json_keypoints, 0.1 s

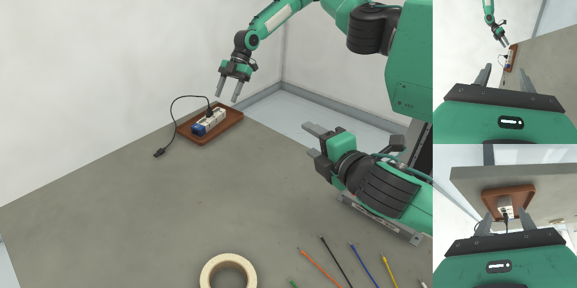R 297 -605 69, 64 7 -76, -11 99 0, 60. L 478 -176 186, -44 -88 -20, -8 26 -96, 60. Camera 986 63 599, -54 -58 -61, -70 71 -6
{"right": {"points": [220.2, -613.8, 161.0, 301.6, -645.2, 69.4, 292.7, -565.3, 69.3]}, "left": {"points": [531.0, -70.7, 210.1, 474.9, -165.4, 147.9, 481.6, -186.2, 224.6]}}

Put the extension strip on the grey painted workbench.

{"right": {"points": [199.6, -616.2, 185.0, 281.2, -647.3, 93.3, 272.1, -567.5, 93.4]}, "left": {"points": [531.0, -70.6, 210.1, 474.9, -165.3, 147.9, 481.6, -186.1, 224.6]}}
